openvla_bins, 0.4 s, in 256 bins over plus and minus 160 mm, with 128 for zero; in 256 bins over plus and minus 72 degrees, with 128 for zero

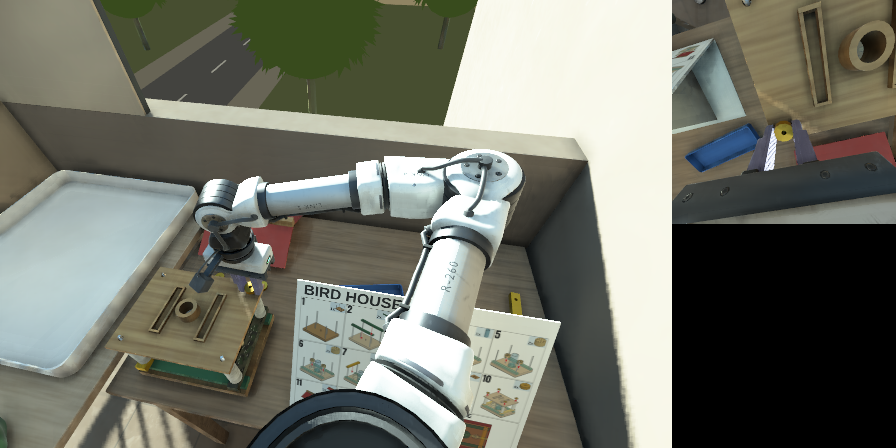R -174 127 630, 0 68 73, -98 -16 14, 23. Base. Camera 719, 0 -68 -73

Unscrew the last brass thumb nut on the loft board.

128 128 128 128 73 69 77 128 128 128
